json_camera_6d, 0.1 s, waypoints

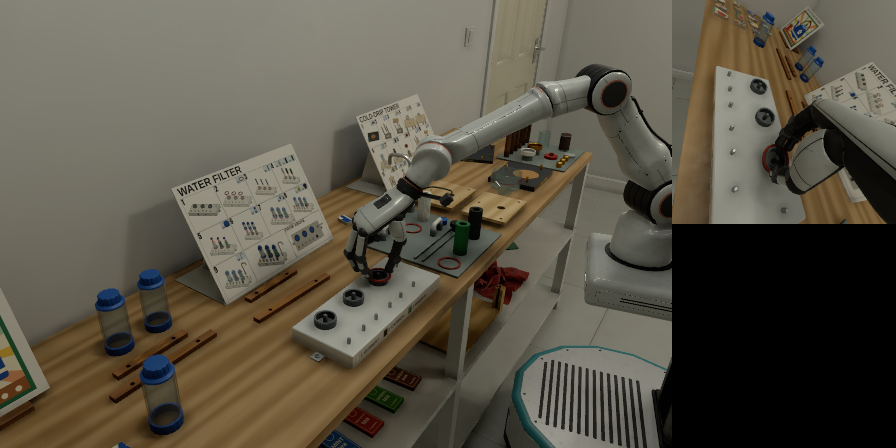R 99 105 1289, 0 89 45, -96 12 -24, 36, tips 21 36 176, 33 91 177, 9 96 178, -15 61 79, -31 60 73. Base. Camera 1517, 0 -90 -44
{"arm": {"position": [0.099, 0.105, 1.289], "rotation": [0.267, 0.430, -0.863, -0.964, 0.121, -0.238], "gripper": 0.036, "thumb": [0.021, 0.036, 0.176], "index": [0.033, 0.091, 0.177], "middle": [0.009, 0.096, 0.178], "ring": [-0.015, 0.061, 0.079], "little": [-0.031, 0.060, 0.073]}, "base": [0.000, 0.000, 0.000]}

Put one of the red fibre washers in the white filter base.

{"arm": {"position": [0.099, 0.108, 1.291], "rotation": [0.258, 0.432, -0.864, -0.966, 0.115, -0.231], "gripper": 0.022, "thumb": [0.022, 0.051, 0.173], "index": [0.033, 0.086, 0.176], "middle": [0.009, 0.087, 0.175], "ring": [-0.015, 0.062, 0.079], "little": [-0.030, 0.059, 0.073]}, "base": [0.000, 0.000, 0.000]}
